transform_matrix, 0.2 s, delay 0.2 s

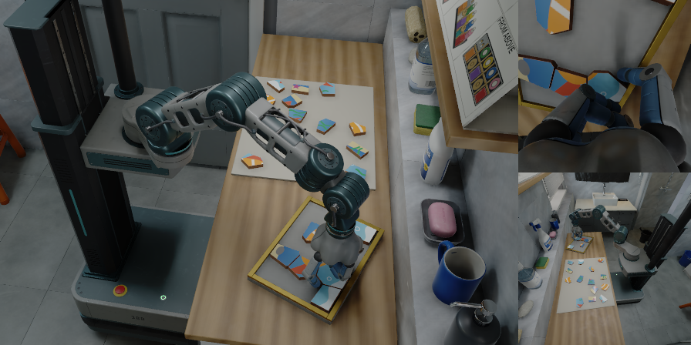R 599 -362 39, 0 0 -100, 66 -75 0, 0, tips 0 22 127, 42 0 158, 0 -18 94, -42 0 158. Base. Camera 537 -1071 1047, -11 70 -71, 99 17 2
matrix: 0.751 0.660 0.001 0.599 0.660 -0.751 0.000 -0.362 0.001 0.001 -1.000 0.039; gripper: 0.000; thumb: 0.000 0.022 0.127; index: 0.042 0.000 0.158; middle: 0.000 -0.018 0.094; ring: -0.042 0.000 0.158
base: 0.000 0.000 0.000

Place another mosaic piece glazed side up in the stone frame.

matrix: 0.751 0.660 0.001 0.599 0.660 -0.751 0.000 -0.361 0.001 0.001 -1.000 0.046; thumb: 0.000 0.028 0.121; middle: 0.000 -0.023 0.093
